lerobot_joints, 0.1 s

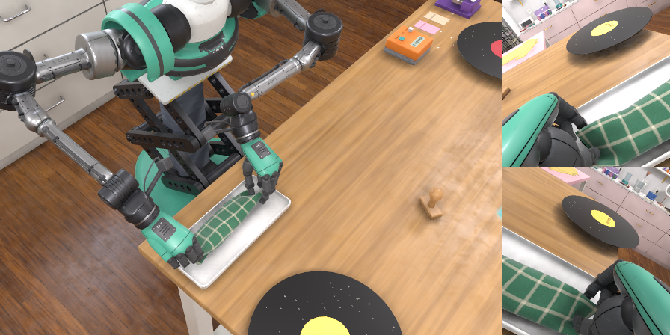R joints 46 107 -45 109 113 -28 -1, 513 -436 826, 10 21 -97, 99 4 11, 10, tips 15 30 124, 15 65 126, 6 44 71, -10 41 64, -21 39 58. L joints 102 -5 -92 89 41 -81 101, 508 -221 821, 10 -22 -97, -99 1 -10, 9, tips 15 -31 124, 15 -65 126, 6 -44 71, -10 -40 62, -22 -39 56. Torso joints 128. Base. Camera 982 -756 1773, -44 47 -77, 73 68 0
{"right_j1.pos": 46.1, "right_j2.pos": 107.3, "right_j3.pos": -44.9, "right_j4.pos": 109.4, "right_j5.pos": 112.9, "right_j6.pos": -28.3, "right_j7.pos": -0.7, "right_grip.pos": 10, "right_thumb_x.pos": 14.9, "right_thumb_y.pos": 30.0, "right_thumb_z.pos": 124.2, "right_index_x.pos": 15.3, "right_index_y.pos": 65.2, "right_index_z.pos": 125.9, "right_middle_x.pos": 6.4, "right_middle_y.pos": 43.8, "right_middle_z.pos": 70.8, "right_ring_x.pos": -9.8, "right_ring_y.pos": 40.7, "right_ring_z.pos": 63.6, "right_little_x.pos": -21.3, "right_little_y.pos": 39.2, "right_little_z.pos": 58.2, "left_j1.pos": 102.0, "left_j2.pos": -4.9, "left_j3.pos": -91.6, "left_j4.pos": 88.9, "left_j5.pos": 41.5, "left_j6.pos": -81.5, "left_j7.pos": 100.9, "left_grip.pos": 9, "left_thumb_x.pos": 15.4, "left_thumb_y.pos": -30.9, "left_thumb_z.pos": 124.2, "left_index_x.pos": 15.3, "left_index_y.pos": -65.4, "left_index_z.pos": 126.2, "left_middle_x.pos": 6.3, "left_middle_y.pos": -43.6, "left_middle_z.pos": 71.5, "left_ring_x.pos": -9.7, "left_ring_y.pos": -40.2, "left_ring_z.pos": 61.8, "left_little_x.pos": -22.0, "left_little_y.pos": -39.5, "left_little_z.pos": 56.2, "t1.pos": 128.1, "forward.pos": 0.0, "left.pos": 0.0, "turn_left.pos": 0.0}

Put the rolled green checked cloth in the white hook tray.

{"right_j1.pos": 46.1, "right_j2.pos": 107.3, "right_j3.pos": -44.9, "right_j4.pos": 109.4, "right_j5.pos": 112.9, "right_j6.pos": -28.3, "right_j7.pos": -0.6, "right_grip.pos": 12, "right_thumb_x.pos": 14.9, "right_thumb_y.pos": 27.3, "right_thumb_z.pos": 124.5, "right_index_x.pos": 15.3, "right_index_y.pos": 65.2, "right_index_z.pos": 124.9, "right_middle_x.pos": 6.4, "right_middle_y.pos": 43.8, "right_middle_z.pos": 73.8, "right_ring_x.pos": -9.8, "right_ring_y.pos": 40.0, "right_ring_z.pos": 66.0, "right_little_x.pos": -21.4, "right_little_y.pos": 39.0, "right_little_z.pos": 59.4, "left_j1.pos": 102.0, "left_j2.pos": -4.9, "left_j3.pos": -91.6, "left_j4.pos": 88.9, "left_j5.pos": 41.5, "left_j6.pos": -81.5, "left_j7.pos": 101.0, "left_grip.pos": 14, "left_thumb_x.pos": 15.4, "left_thumb_y.pos": -25.9, "left_thumb_z.pos": 124.2, "left_index_x.pos": 15.3, "left_index_y.pos": -65.4, "left_index_z.pos": 125.2, "left_middle_x.pos": 6.3, "left_middle_y.pos": -43.8, "left_middle_z.pos": 73.4, "left_ring_x.pos": -9.7, "left_ring_y.pos": -39.8, "left_ring_z.pos": 63.0, "left_little_x.pos": -21.0, "left_little_y.pos": -39.5, "left_little_z.pos": 58.2, "t1.pos": 128.0, "forward.pos": 0.2, "left.pos": 0.1, "turn_left.pos": 0.0}
